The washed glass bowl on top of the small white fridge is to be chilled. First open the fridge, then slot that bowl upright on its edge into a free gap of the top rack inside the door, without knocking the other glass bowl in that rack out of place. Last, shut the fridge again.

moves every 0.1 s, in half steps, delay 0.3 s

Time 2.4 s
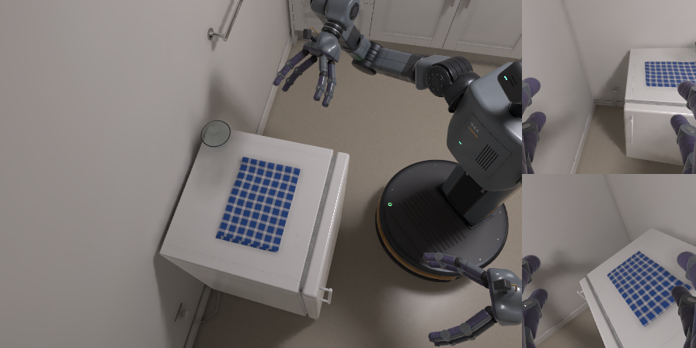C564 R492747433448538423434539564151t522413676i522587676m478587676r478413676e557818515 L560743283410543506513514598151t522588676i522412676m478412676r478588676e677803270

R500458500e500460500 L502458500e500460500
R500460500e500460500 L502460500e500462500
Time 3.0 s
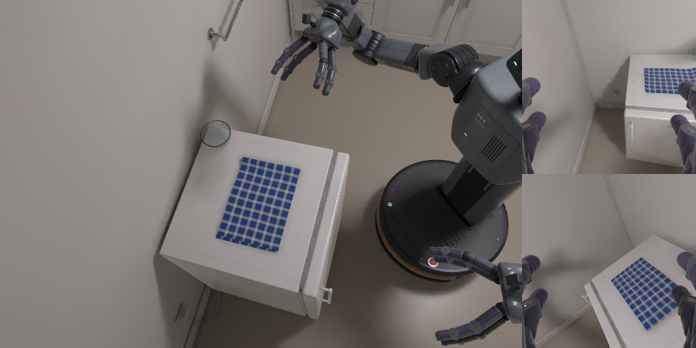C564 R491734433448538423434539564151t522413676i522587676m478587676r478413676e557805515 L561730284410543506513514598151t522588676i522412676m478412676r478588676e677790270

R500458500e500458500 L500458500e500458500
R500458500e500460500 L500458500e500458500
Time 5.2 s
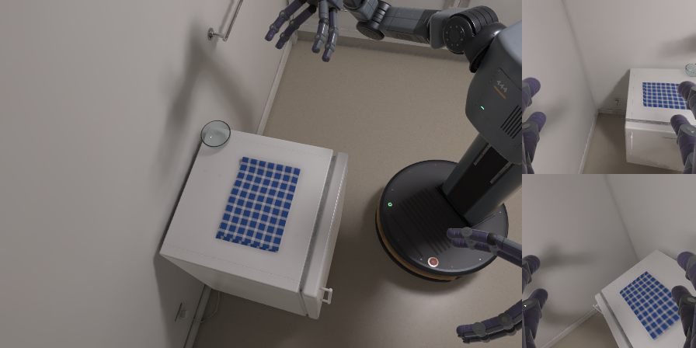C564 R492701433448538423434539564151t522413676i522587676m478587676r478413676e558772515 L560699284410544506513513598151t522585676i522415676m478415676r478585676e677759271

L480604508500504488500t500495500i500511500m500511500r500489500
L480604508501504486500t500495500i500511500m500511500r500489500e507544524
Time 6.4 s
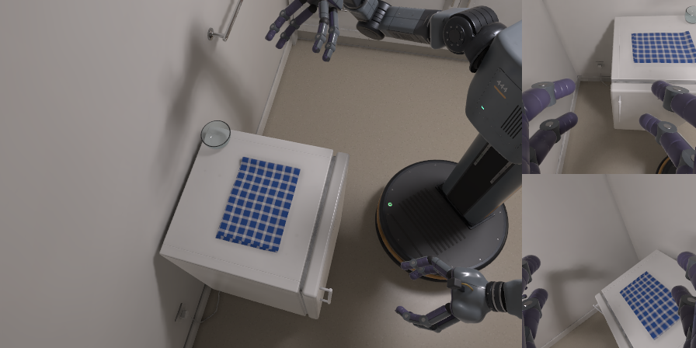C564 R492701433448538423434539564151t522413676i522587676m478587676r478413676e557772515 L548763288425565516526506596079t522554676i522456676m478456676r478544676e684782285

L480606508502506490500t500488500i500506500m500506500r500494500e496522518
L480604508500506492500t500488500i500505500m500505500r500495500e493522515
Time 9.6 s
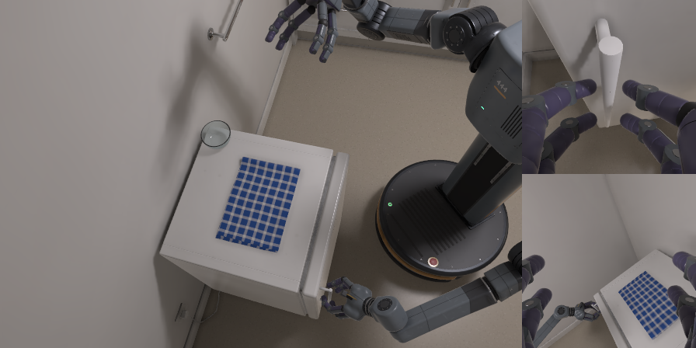C564 R490705433448539424433537565135t522423676i522577676m478577676r478423676e558774514 L508881305439572531545500589025t522522676i522478676m478478676r478522676e647807314

R463564509516500499500t500506500i500489500m500489500r500511500 L498500502t500495500i500506500m500506500r500494500
R461562510518500500500t500507500i500489500m500489500r500511500 Lt500495500i500505500m500505500r500495500
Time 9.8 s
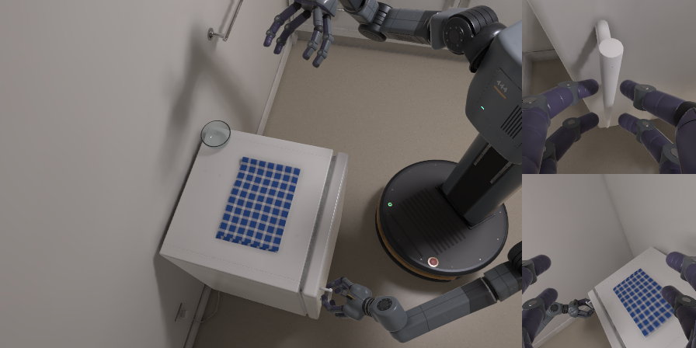C564 R486711434448543426433534566126t522427676i522572676m478572676r478428676e560776514 L508881305439572531545500589019t522519676i522480676m478480676r478520676e647807313

R461562510520500502500t500508500i500489500m500489500r500511500 Lt500495500i500506500m500506500r500494500
R463562511520500502500t500508500i500489500m500489500r500511500 Lt500495500i500506500m500506500r500494500
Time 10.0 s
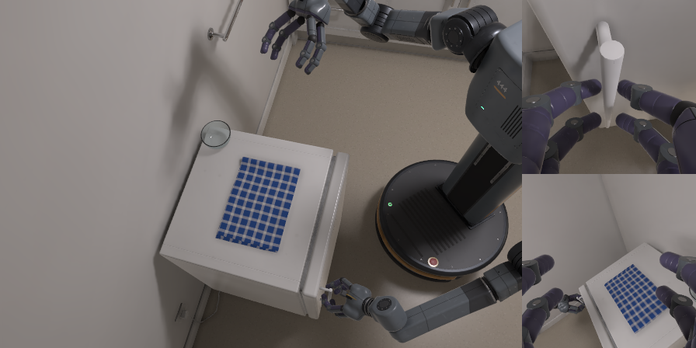C564 R482718435448547429433530568115t522430676i522564676m478564676r478436676e562777515 L507881305439572531545500589013t522516676i522483676m478483676r478517676e646807313

R463564509520500502500t500508500i500489500m500489500r500511500 Lt500495500i500506500m500506500r500494500
R463562509520498502500t500509500i500489500m500489500r500512500 Lt500495500i500506500m500506500r500494500
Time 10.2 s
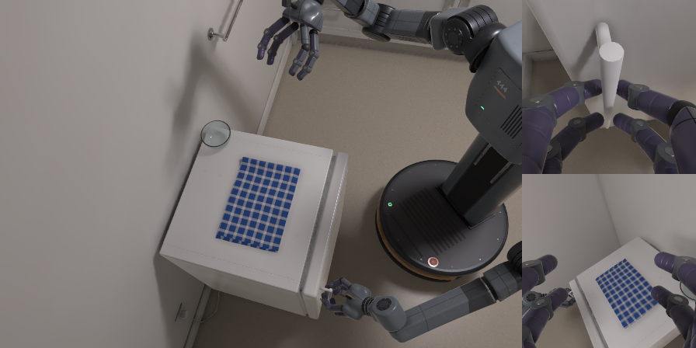C564 R477725437448552432433524570104t522435676i522558676m478558676r478442676e563777515 L507881305439572531545500589007t522513676i522487676m478487676r478513676e646807313

R461562510520498502500t500509500i500488500m500488500r500512500 Lt500498499i500504498m500504498r500496498
R461562510520498502500t500509500i500488500m500488500r500512500 L504498499t500489495i500517492m500517492r500483492
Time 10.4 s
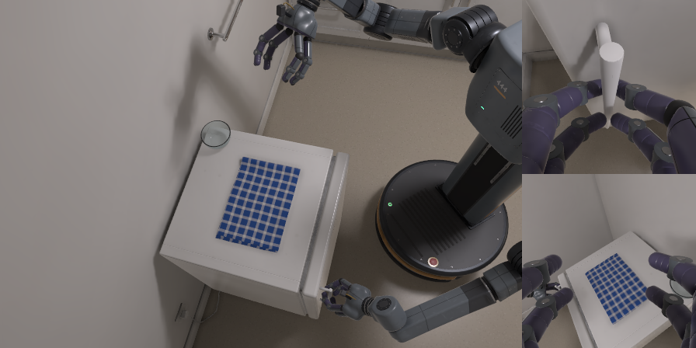C564 R473733438448557436432518571092t522440676i522551676m478551676r478448676e564777516 L507881305439572531545500589000t522510676i522490676m478490676r478510676e646807313

R463564511520496502500t500510500i500488500m500488500r500512500e501496504 L511498498500498500500t500485493i500522489m500522489r500478489
R463562509520496502500t500511500i500488500m500488500r500511500e500496502 L513500498t500492497i500511495m500512495r500488495
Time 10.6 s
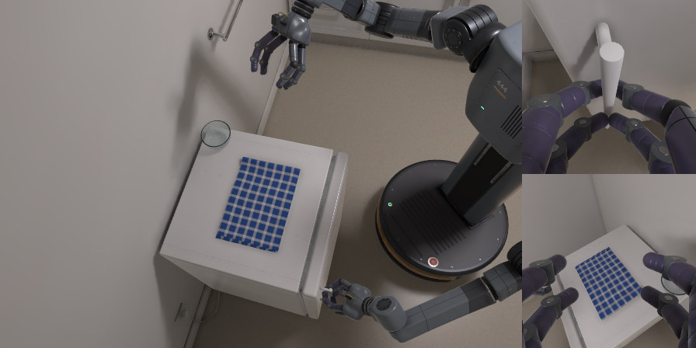C564 R469740439448561440431512572080t522446676i522545676m478545676r478456676e565776518 L507881305439572531545500589000t522508676i522492677m478492677r478508677e646807313

R463562509520496502500t500512500i500494500m500494500r500506500 L515502497500498500500
R463562509520496504500t500512500i500495500m500495500r500505500 L519502496500498500500t500487493i500522487m500525486r500475486
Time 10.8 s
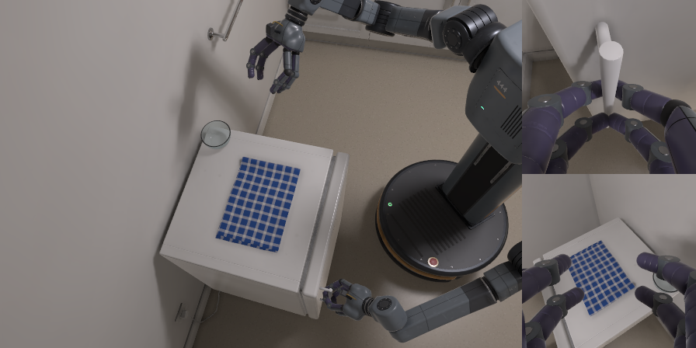C564 R465747440449565444430506571067t522452676i522538676m478538676r478462676e565776518 L508881305438572531545500589000t522506675i522494675m478493675r478507675e648807313

R465562509518494504500t500504499i500498499m500498499r500502499 L524502495500496500500t500478487i500535477m500538476r500462476
R465560509517494506500t500507498i500487497m500487497r500513497 L528502493t500478486i500536476m500538475r500462475
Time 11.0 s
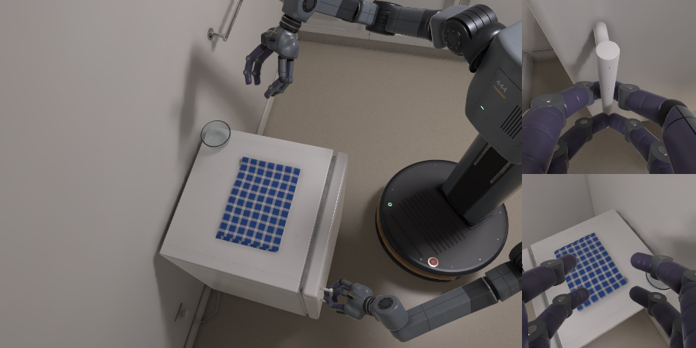C564 R460754442449569448429501570053t522459676i522532676m478532676r478468676e565775519 L508881305438572531544500590000t522503674i522495675m478493676r478507676e648807313

R466560507517492506500t500504500i500499500m500499500r500501500 L535502491500496500500
R468560506517492506500t500506499i500494498m500494498r500507498 L539500490502494502500i500535477
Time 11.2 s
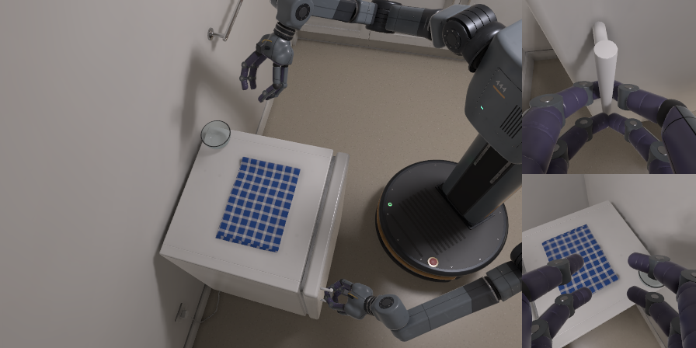C564 R456762443450572452427495568046t522465676i522530676m478530676r478470676e565774519 L509881306438572530543500590000t523501673i522495675m478494675r478506675e650807313

R468560506517492508500t500513497i500487495m500487495r500513495e495498497 L541500490502494502500t499481488e545510507
R466562505517492508500t500501501i500504501m500504501r500496501e495504495 L545500489502492502500i500540473m500538476
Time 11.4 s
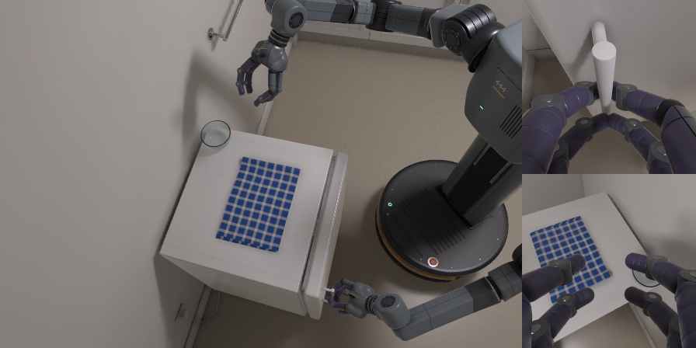C564 R451769444450574455425489566037t522468675i522524675m478524675r478476675e565772520 L511881305438573529542500591000t523500672i522497674m478494675r478506675e652807313

R464564507515492507500e495504495 L549500490502490502500
R462564508513492507500t500494502e495502495 L559500492502486502500
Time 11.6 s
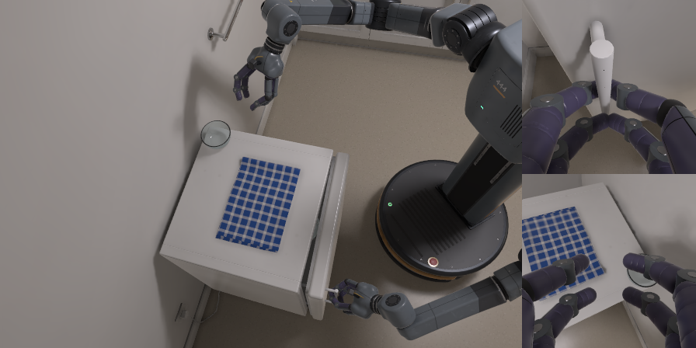C564 R448775445450576458423483562030t522472674i522522674m478522674r478479674e564772520 L516881305437573527540500592000t524501673i522492677m478494675r478506675e657808314

R462564507513492507500e494506491 L571500492502484502500
R464564505513490509500r500498500 L582502496501482504500
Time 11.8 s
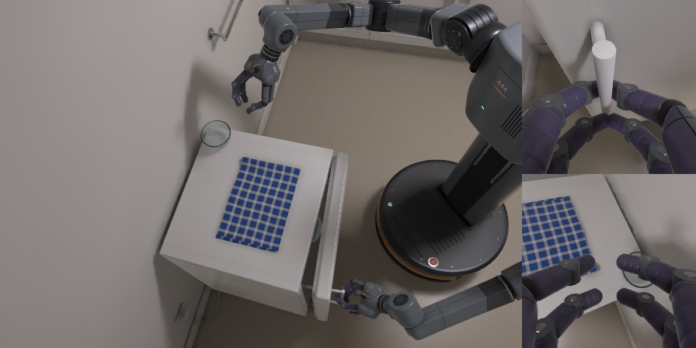C564 R443785446449577461421477557036t522471676i522527676m478527676r478474676e563772519 L522881304435572525536500593000t523501673i522492677m478494675r478506675e663809314

R467564503510490510500 L592502498501478504500
R467564503510490510500 L599502504502478502500e607486526
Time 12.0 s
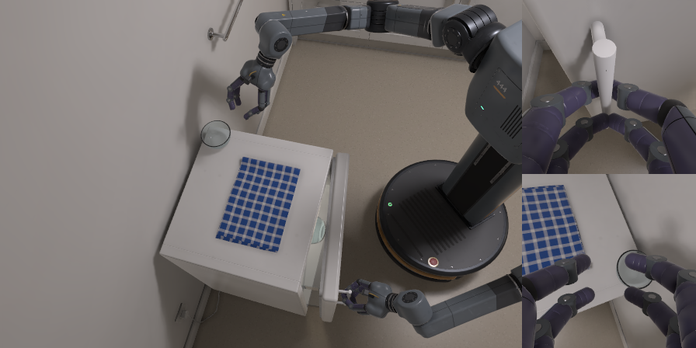C564 R438792447449578464420472553039t522470676i522529676m478529676r478471676e562773518 L530881304433571521530500595000t523502673i522492678m478494675r478506675e672809315

R465564503510490510500 L600502508502478502500e605482536
R463566501508492510500 L600502512501478504500e602474539
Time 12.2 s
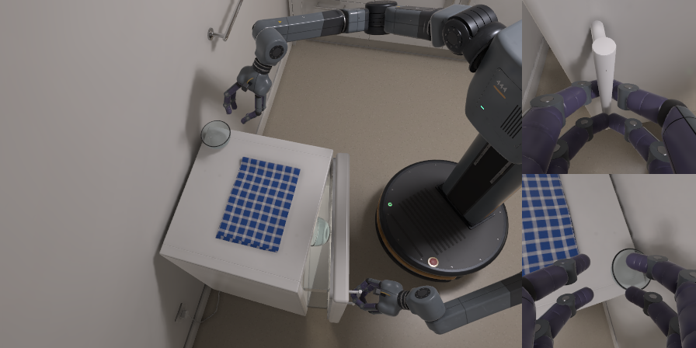C564 R435799447447577464419468549039t522470676i522529676m478529676r478471676e561774517 L540881305431571515522501598000t523502673i522491678m478494675r478506675e683808317

R466564497507492507500 L599502516501480504500e597468542
R474552497505494507500 L598502522501482504500e592466547
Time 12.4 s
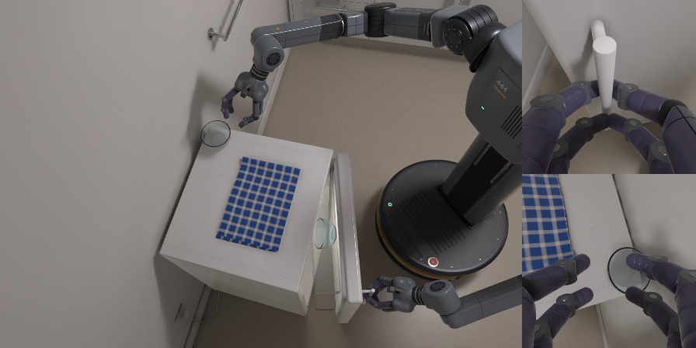C564 R430806448446577465418463544040t522470676i522529676m478529676r478471676e561775515 L551881306429570510514501599000t524502673i522491678m478494675r478506675e694806321

R482536496 L595502525501482504500e586462550
R490516498501498504500 L594502529501484504500e580454547
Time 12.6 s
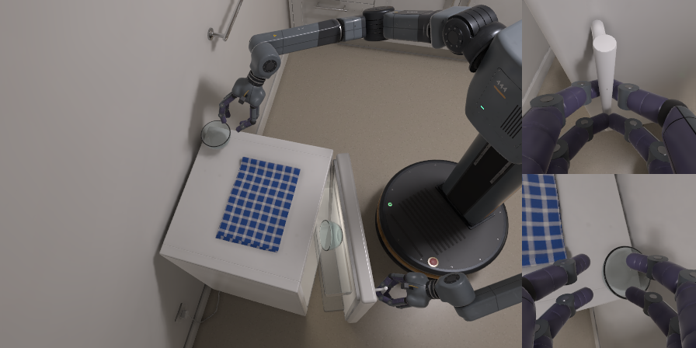C564 R427812448446577465418461542040t522470676i522529676m478529676r478471676e559777512 L559881308428570506509501600000t524502673i522491678m478494675r478507675e705803325

L594502531501488504500r500462475e576448540
L593502535501490504500
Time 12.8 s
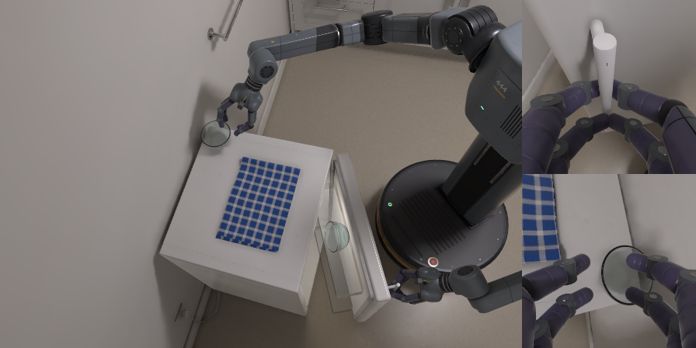C564 R425816447445576465418459540040t522470676i522529676m478529676r478471676e559779511 L569881311427569501502501600000t524502673i522491678m478494675r478507675e714799331

R502498498500502500500 L592502539501492506500t498478487
L589502545i500536475
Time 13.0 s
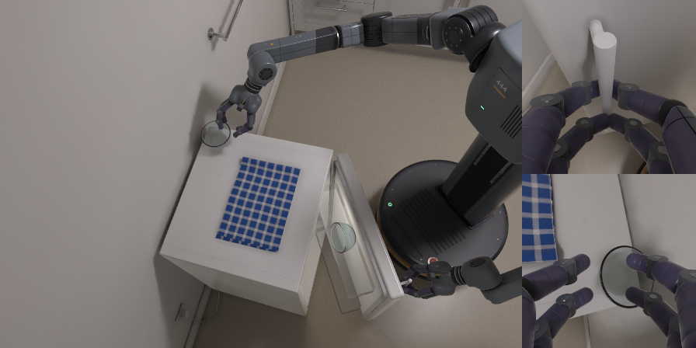C564 R425817447444576465418458539040t522470676i522529676m478529676r478471676e559779510 L581881316427568497497500600000t524502673i522496676m478495674r478507675e722794337

L585502546500500508500m500536477
L578502547500504508500
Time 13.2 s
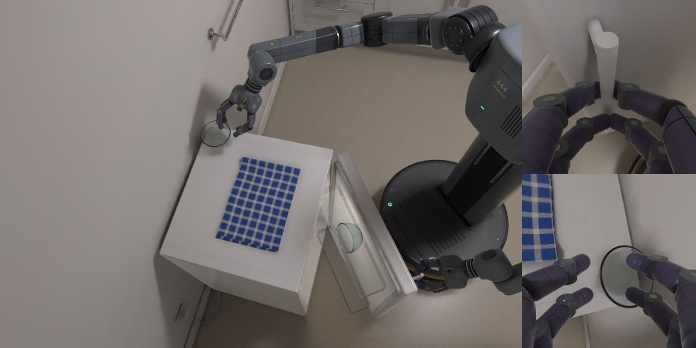C564 R425817448444576465418458540040t522470676i522529676m478529676r478471676e559779510 L588881319427568496495500600000t524502673i522496676m478495674r478507675e729787340

L569500543500506508500i500534476r500460475
L558502538501508506500i500535475
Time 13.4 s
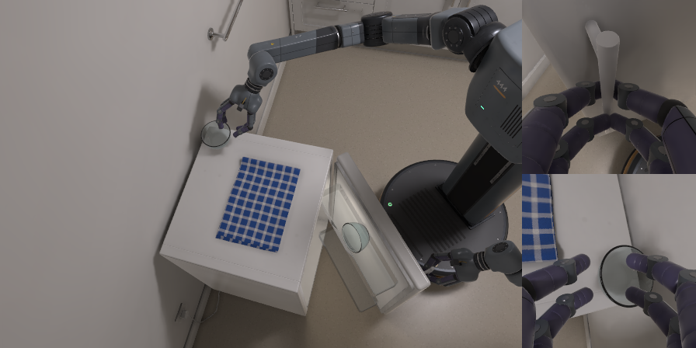C564 R425817448444576465418458540040t522470676i522529676m478529676r478471676e559779510 L598881325426567496495500600000t524502673i522498675m478496673r478508676e735779336

R500500498 L550500535501510506500
L540500526499510506500
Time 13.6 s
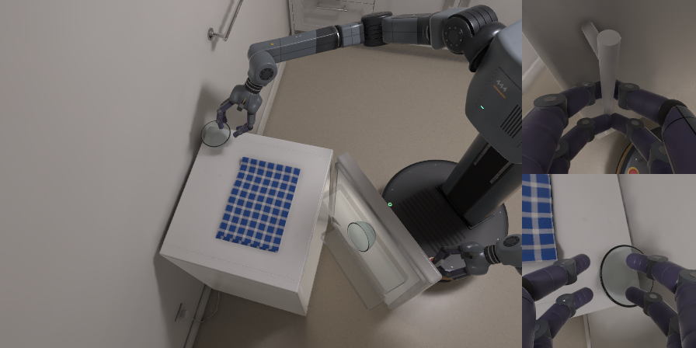C564 R425817447444576466418458540040t522470676i522529676m478529676r478471676e559779510 L605881330425567498497500600000t524503674i522497676m478497673r478509676e737771326

L534500521499510504500
L523500515r500459474
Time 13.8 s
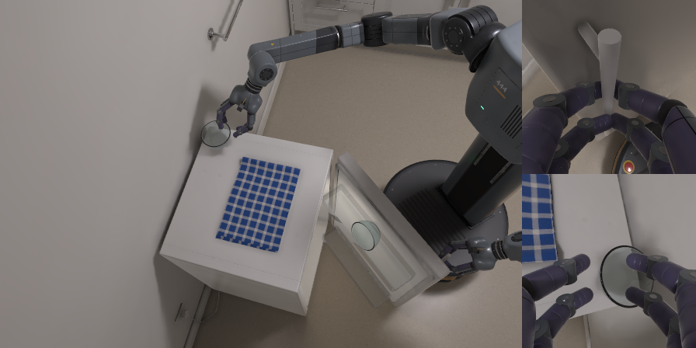C564 R425817447444576466418458540040t522470676i522529676m478529676r478471676e559779510 L610881334425566500500500600000t524503674i522496676m478497673r478509676e735765315

L517500508501504504500
L510502502
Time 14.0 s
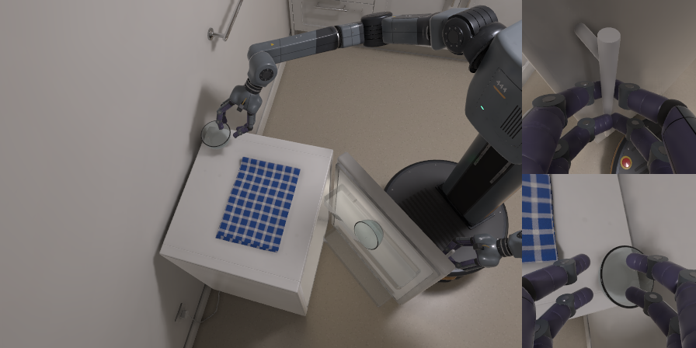C564 R425817447444576466418458540040t522470676i522529676m478529676r478471676e559779510 L614881337425566503504500600000t524504674i522495676m478497673r478509676e733762310

L504502499500502502500
L503500496
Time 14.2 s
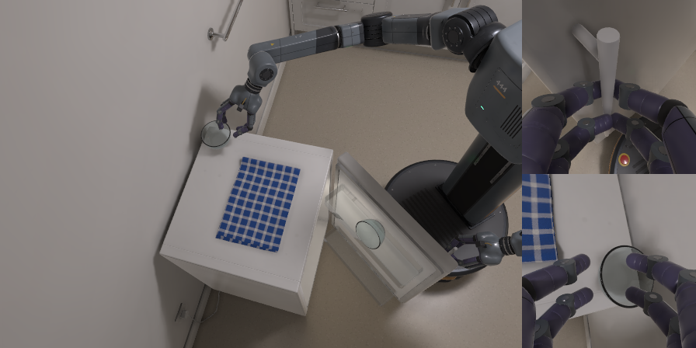C564 R425817447444576466419458540040t522470676i522529676m478529676r478471676e559779510 L615881338424565504505500600000t524504674i522494676m478497673r478509676e732761308

hold
Lm500533479
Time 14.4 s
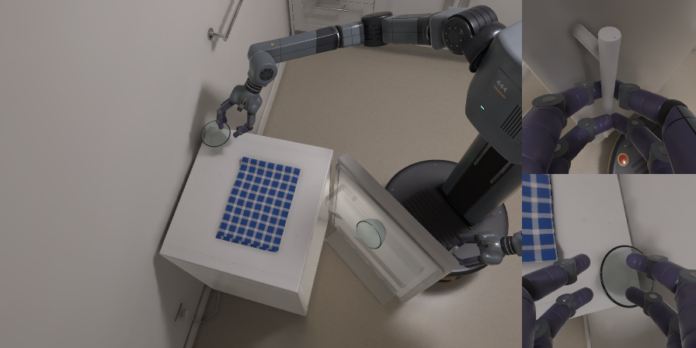C564 R425817447444576466419458540040t522470676i522529676m478529676r478471676e559779510 L615881338424565505506500600000t523504674i522496675m478497673r478509676e732761307

hold
hold
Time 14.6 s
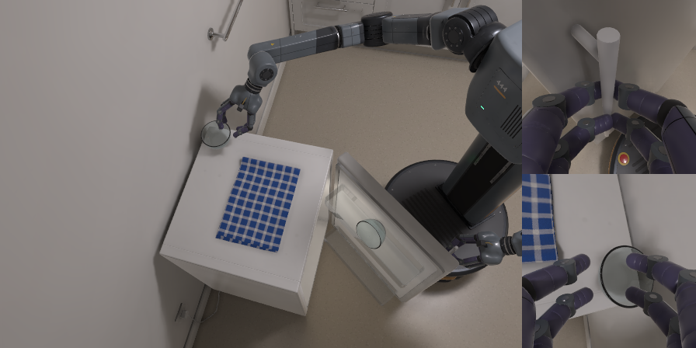C564 R425817447444576466419458540040t522470676i522529676m478529676r478471676e559779510 L615881339425566505506500600000t523503674i522497675m478498673r478509676e732761307

R494512499500498500500t500503500i500498500m500498500r500503500
R488528498500496500500t500505499i500492498m500492498r500507498
R482544496500496500500t500503500i500498500m500498500r500503500
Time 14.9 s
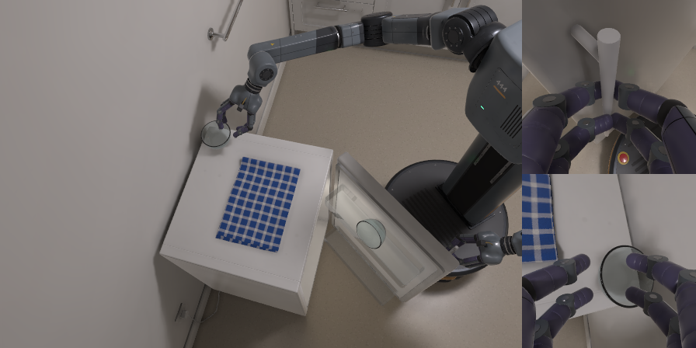C564 R425817447444576466418458540040t522470676i522529676m478529676r478471676e559779510 L615881339425566505506500600000t523503674i522497675m478498673r478509676e732761307

R481550494500496500500t500505499i500491498m500491498r500508498
R482550496500496500500t500499501i500502501m500502501r500498501e491520472
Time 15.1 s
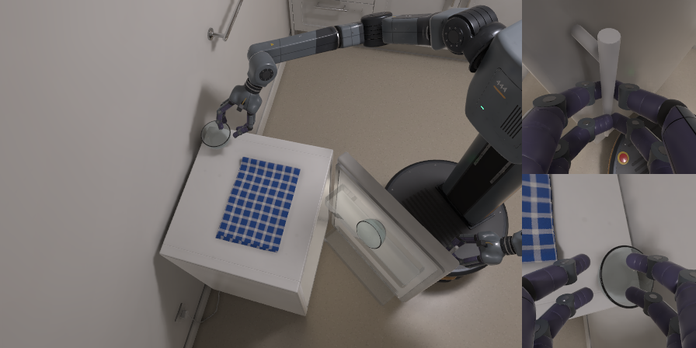C564 R424819447445576465418458539037t522472676i522528676m478528676r478472676e558780509 L615881339425566505506500600000t523503674i522497675m478498673r478509676e732761307

R487544502e495518474
R493542503
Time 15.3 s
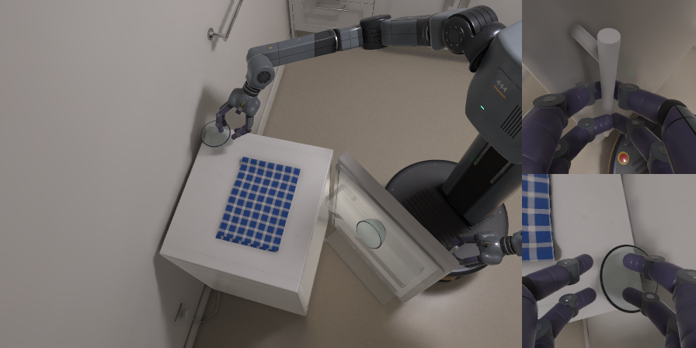C564 R422824447446576464417459538031t522474675i522525675m478525675r478475675e557782506 L615881339425566505506500600000t523503674i522497675m478498673r478509676e732761307

R493536503t500499500
R496528501
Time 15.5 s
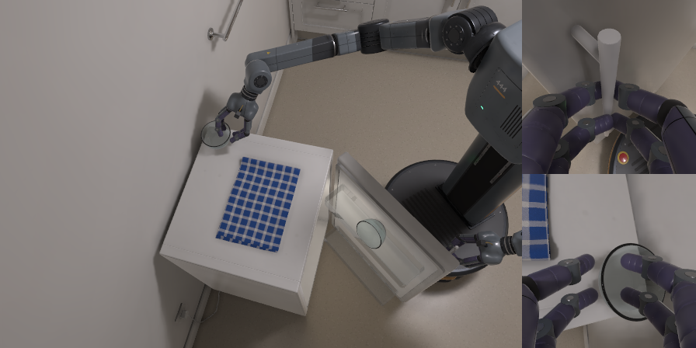C564 R420831447446576463416459537031t522474676i522524676m478524676r478475675e556784503 L615881339425566505506500600000t523503674i522497675m478498673r478509677e732761307

R496520501500500500500
hold
